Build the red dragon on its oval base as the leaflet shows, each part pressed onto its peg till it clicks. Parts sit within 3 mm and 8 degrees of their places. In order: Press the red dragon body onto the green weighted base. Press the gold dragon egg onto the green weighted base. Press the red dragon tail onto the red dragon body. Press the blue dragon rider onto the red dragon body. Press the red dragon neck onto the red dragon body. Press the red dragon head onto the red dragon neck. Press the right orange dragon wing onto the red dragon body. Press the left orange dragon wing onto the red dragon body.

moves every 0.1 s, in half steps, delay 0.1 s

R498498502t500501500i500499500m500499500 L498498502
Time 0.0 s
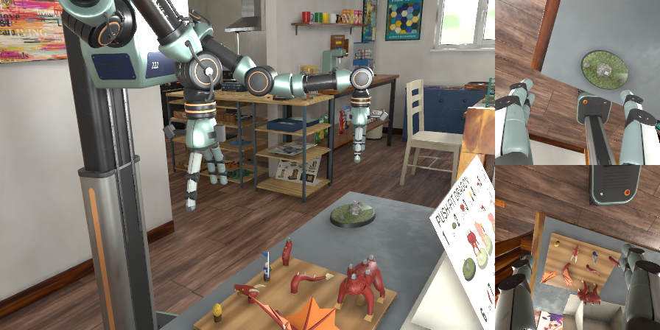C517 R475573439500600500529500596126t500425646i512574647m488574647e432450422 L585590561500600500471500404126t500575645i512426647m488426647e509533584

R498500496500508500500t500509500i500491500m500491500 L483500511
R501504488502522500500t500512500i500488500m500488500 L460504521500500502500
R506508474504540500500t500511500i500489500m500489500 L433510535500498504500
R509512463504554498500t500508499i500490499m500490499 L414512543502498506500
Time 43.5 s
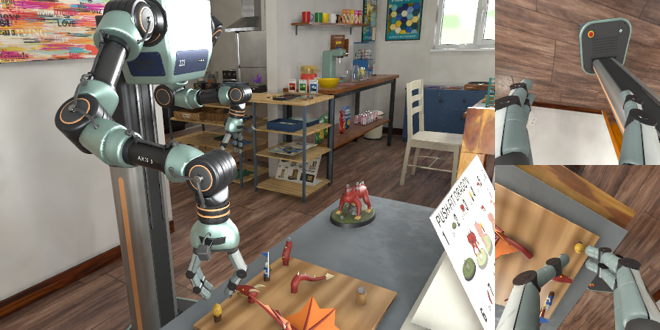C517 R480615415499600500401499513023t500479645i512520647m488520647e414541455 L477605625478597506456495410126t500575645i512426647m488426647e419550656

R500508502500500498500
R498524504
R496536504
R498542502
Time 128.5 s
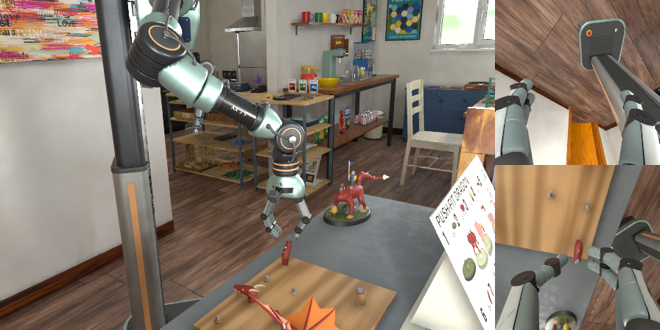C517 R518612464501600501408500538027t500477645i512522646m488522646e453509454 L445583644478597494507495400126t500575645i512426647m488426647e379528639

R498500502
hold
hold
hold
hold
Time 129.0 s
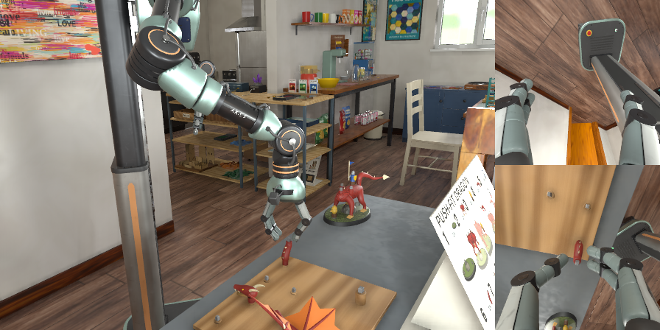C517 R518612464500600500408500538027t500477645i512522646m488522646e453509454 L445583644478597494507495400126t500575645i512426647m488426647e379528639

R500498502
R500498504
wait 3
R502514504498500504500
R502532506496500506500
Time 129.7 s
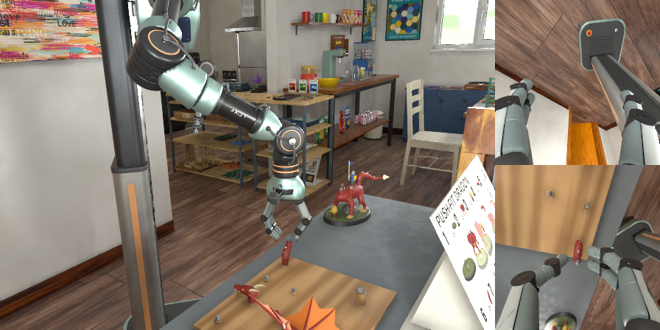C517 R518612464500600500408500538027t500477645i512522646m488522646e452512456 L445583644478597494507495400126t500575645i512426647m488426647e379528639

R501542508496500504500
R500544506
R498538504498500500500
R498530502
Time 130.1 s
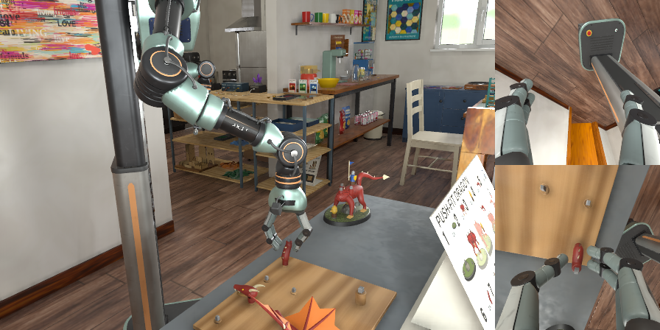C517 R518622465497600498408498538027t500477645i512522646m488522646e452522464 L445583644478597494507495400126t500575645i512426647m488426647e379528639

R500520500
R500510500
hold
R498500502
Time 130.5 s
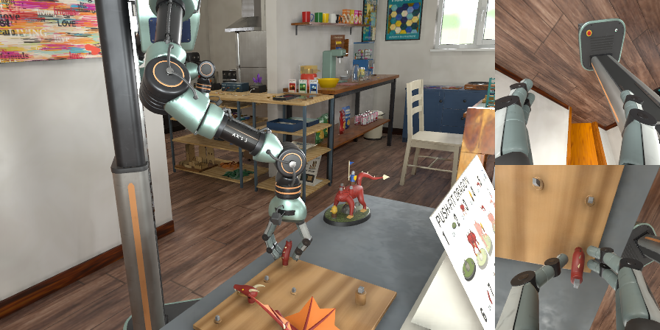C517 R518626465498600498408499538027t500477645i512522646m488522646e453524467 L445583644478597494507495400126t500575645i512426647m488426647e379528639

hold
hold
R498498500t500504500i500496500m500497500
R498496498t500511500i500489500m500489500
R498496498m500489500
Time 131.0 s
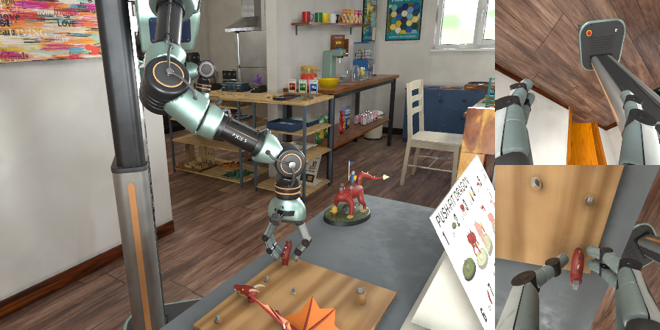C517 R518626465498600498408499538020t500481645i512518647m488519646e453524466 L445583644478597494507495400126t500575645i512426647m488426647e379528639

Rt500505498i500496499m500496499
Rt500511495i500491497m500492497
Rt500518491i500486494m500487494
Rt500519491i500485494m500486494
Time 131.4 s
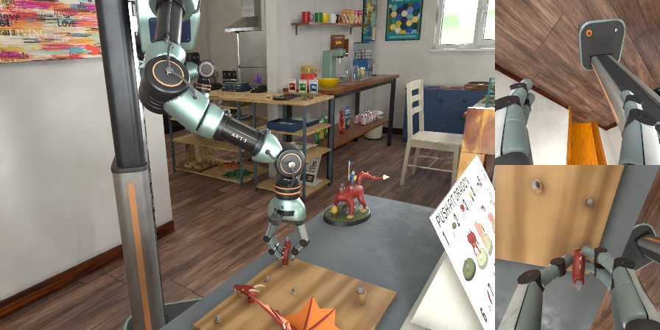C517 R518626465498600498408499538009t500487644i512513646m488513646e453524466 L445583644478597494507495400126t500575645i512426647m488426647e379528639

Rt500519491i500485494m500486494
hold
R498496502
R500486502
R500474502
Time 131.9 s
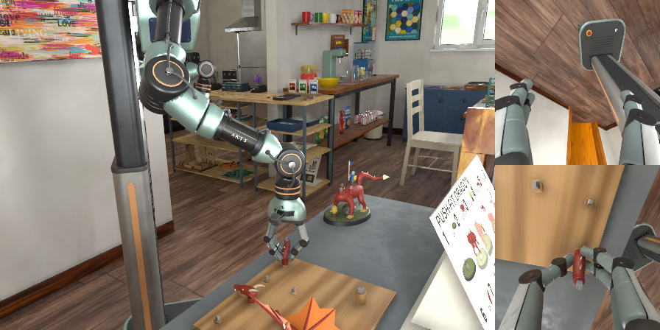C517 R518625465497600498408498538008t500488644i512512646m488513646e453523466 L445583643478597494507495400126t500575645i512426647m488426647e379528639

R500460502500502500500
R500452504500506500500
R509448511498522498500
R516450519498542498500
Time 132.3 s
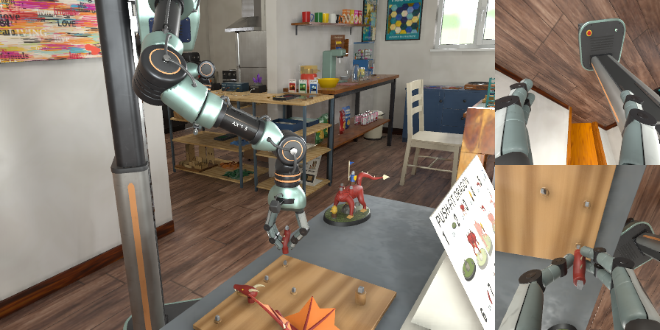C517 R519616466498600497411500545007t500488644i512512646m488513646e452516459 L445583644478597494507495400126t500575645i512426647m488426647e379528639

R522460526500558498500
R528472530500566498500
R531478537498570498500
R531482539498570498500
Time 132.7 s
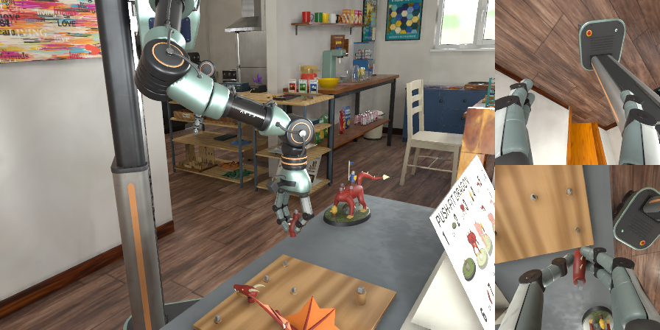C517 R524609472498600497441501580007t500488644i512512646m488513646e455517460 L445583644478597494507495400126t500575645i512426647m488426647e379528639

R533482541500572496500
R533484541500572496500
R532484545500572498500
R532484547500572498500
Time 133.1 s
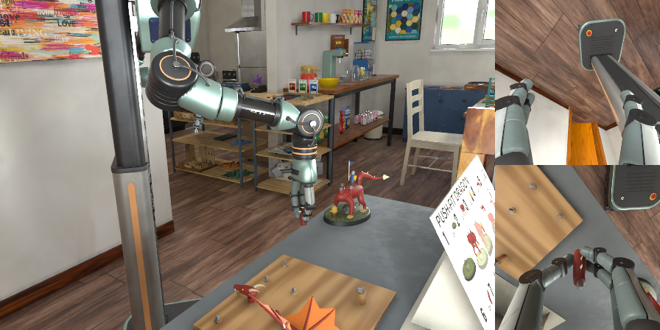C517 R532606481499600498490502599007t500488644i512512646m488513646e458523466 L445583644478597494507495400126t500575645i512426647m488426647e379528639

R534482549500572498500
R536482551500572498500
R536484551500572498500
R536484553500572498500
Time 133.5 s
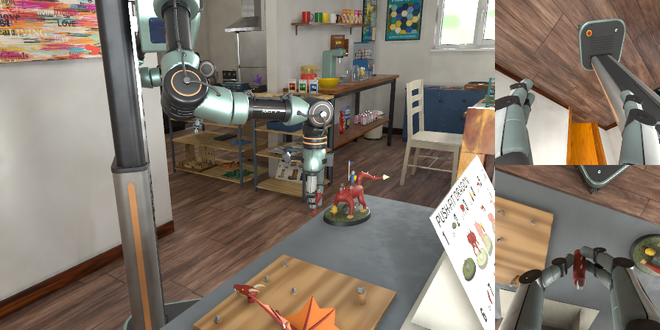C517 R540602491500600498543502590007t500488644i512512646m488513646e464531475 L445583644478597494507495400126t500575645i512426647m488426647e379528639

R536484555500572498500
R537484557500572498500
R537482559502572500500
R535482559502570500500
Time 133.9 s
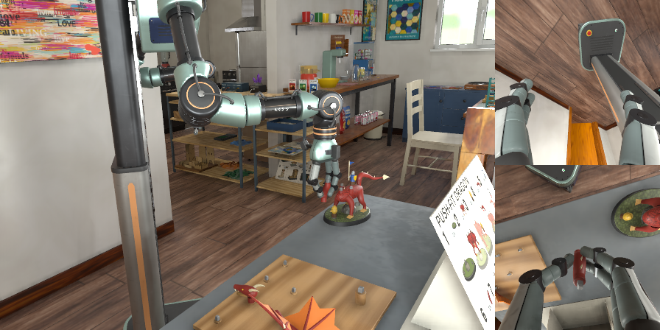C517 R548599503500600499583501555007t500488644i512512646m488513646e471537488 L445583644478597494507495400126t500575645i512426647m488426647e379528639

R537482563500572498500
R537482565500574498500
R537482565500574498500
R535482565500572500500
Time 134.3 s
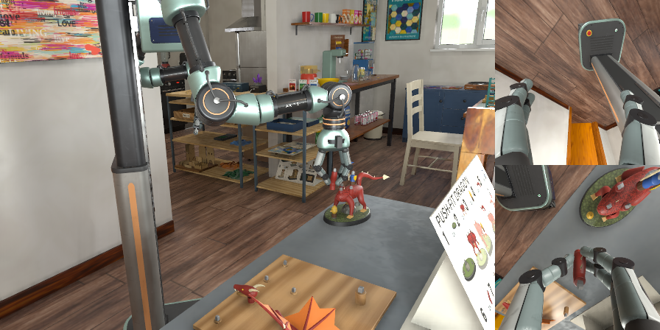C517 R557596517500600500600500504007t500488644i512512646m488513646e479540502 L445583644478597494507495400126t500575645i512426647m488426647e379528639

R533482565502572500500
R531484563500570498500
R528486556500560498500
R520486546500548500500
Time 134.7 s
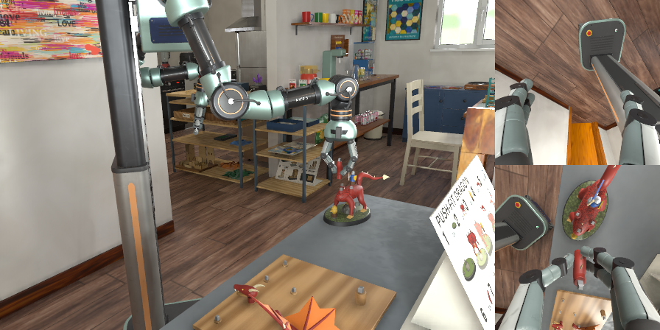C517 R564593530500600500589500455007t500488644i512512646m488513646e486540515 L445583644478597494507495400126t500575645i512426647m488426647e379528639

R510490527500530500500
R505494514500516498500
hold
R498498500500502500500
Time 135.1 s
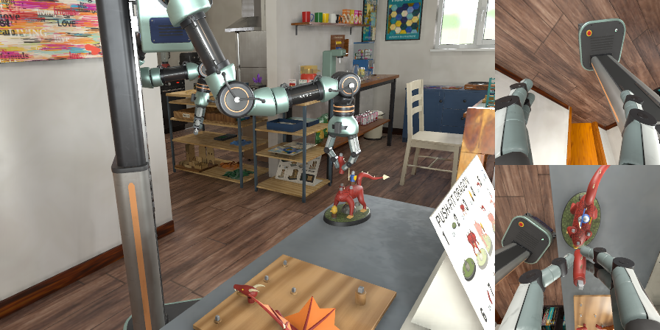C517 R566592534500600500582500442007t500488644i512512646m488513646e488539519 L445583644478597494507495400126t500575645i512426647m488426647e379528639

hold
hold
hold
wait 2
R496498498
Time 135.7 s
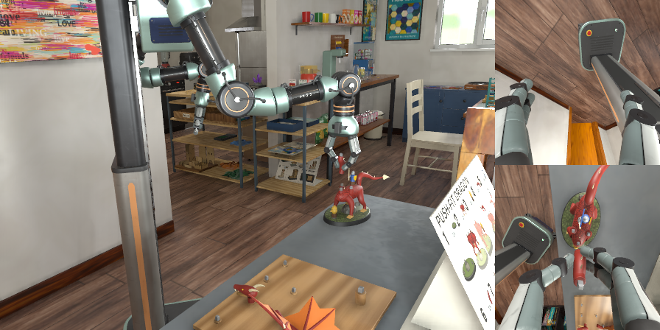C517 R566592534500600500582500442007t500488644i512512646m488513646e488539519 L445583644478597494507495400126t500575645i512426647m488426647e379528639

hold
Rt500517492i500485493m500485494
hold
hold
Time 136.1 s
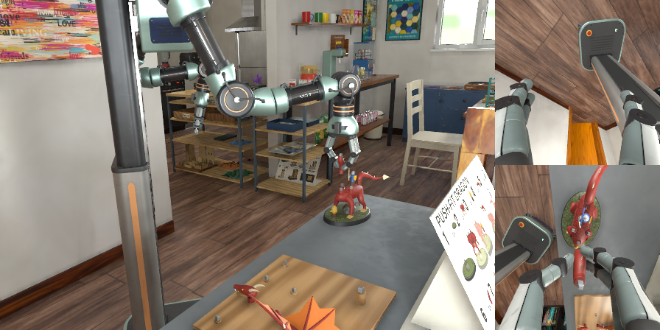C517 R566592534500600500582500442007t500488644i512512646m488513646e488539519 L445583644478597494507495400126t500575645i512426647m488426647e379528639

R496514500501500490500
R494530500501500482500
R492536499501500484500
R494530500501500490500
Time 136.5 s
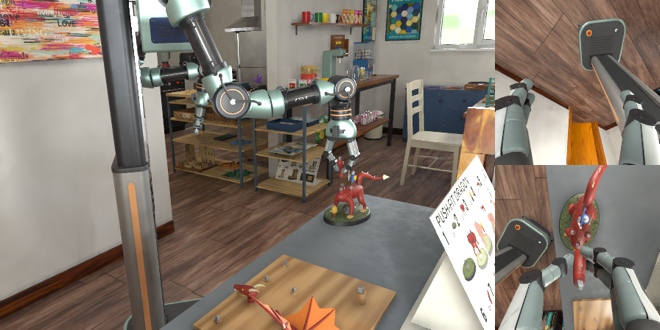C517 R565596534508600500581494442007t500488644i512512646m488513646e482541518 L445583644478597494507495400126t500575645i512426647m488426647e379528639

R496522500
R500512500
R500504500
hold
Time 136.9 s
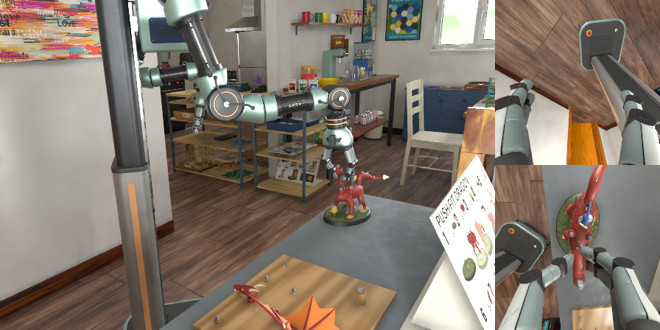C517 R565601534510599501581492442007t500488644i512512646m488513646e481542518 L445583644478597494507495400126t500575645i512426647m488426647e379528639

hold
hold
hold
R498502500
R498506500
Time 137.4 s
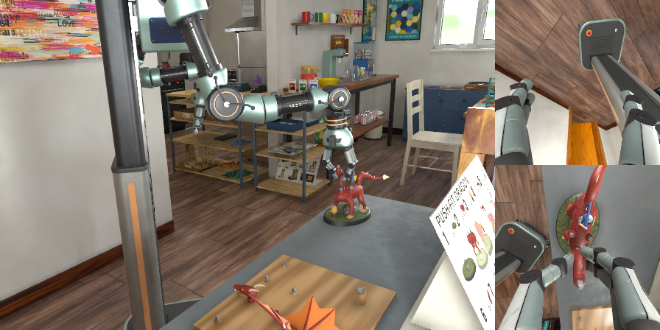C517 R565601534510599501581492442007t500488644i512512646m488513646e481542518 L445583644478597494507495400126t500575645i512426647m488426647e379528639

R498508500
R498508500
R498506500
R498506500
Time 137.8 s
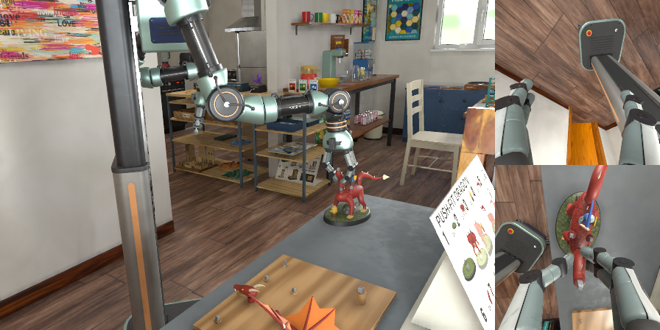C517 R565603534510599501581492442007t500488644i512512646m488513646e481542518 L445583644478597494507495400126t500575645i512426647m488426647e379528639

R498506500
R498506500
hold
hold
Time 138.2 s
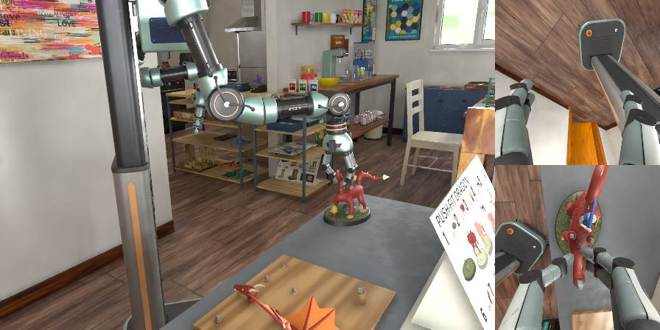C517 R565604534510599501581492442007t500488644i512512646m488513646e481542519 L445583644478597494507495400126t500575645i512426647m488426647e379528639

hold
R498502500
R498506500
R498508500
R498508500
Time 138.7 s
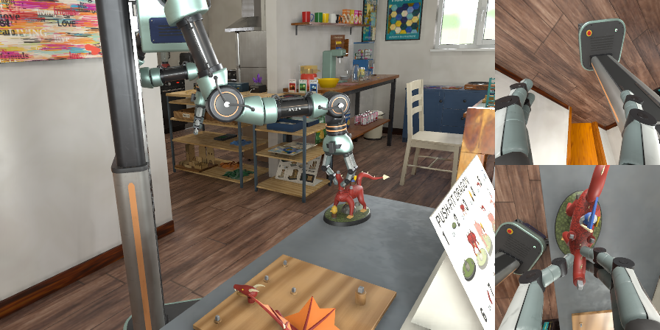C517 R565605534510599501581492442007t500488644i512512646m488513646e481542519 L445583644478597494507495400126t500575645i512426647m488426647e379528639

hold
hold
R498506500
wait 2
R498502500
R498500500
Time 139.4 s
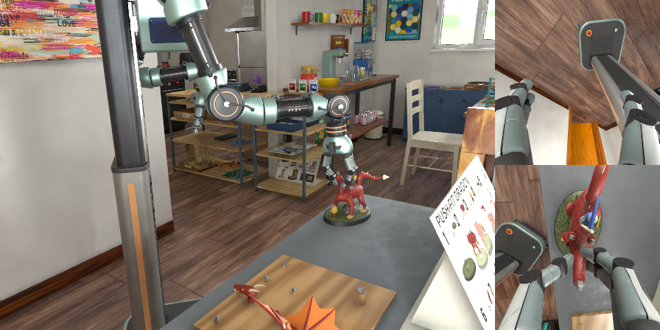C517 R565606534511599501581491442007t500488644i512512646m488513646e481542519 L445583644478597494507495400126t500575645i512426647m488426647e379528639

R498498500
R498496500
hold
hold
Rt500509496i500492497m500492497
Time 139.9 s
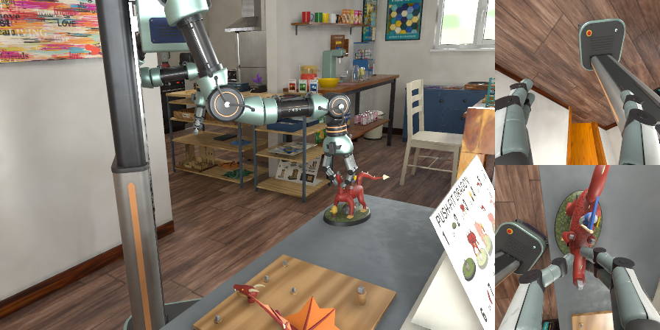C517 R565605534510599501581492442010t500486645i512513646m488514646e481542519 L445583644478597494507495400126t500575645i512426647m488426647e379528639

R498496500t500500499i500499500m500499500
Rt500499500i500501500m500501500
Rt500498500i500503500m500503500
Rt500497500i500504500m500504500
Rt500494500i500507500m500506500
Rt500494500i500507500m500506500
Ri500505500m500503500
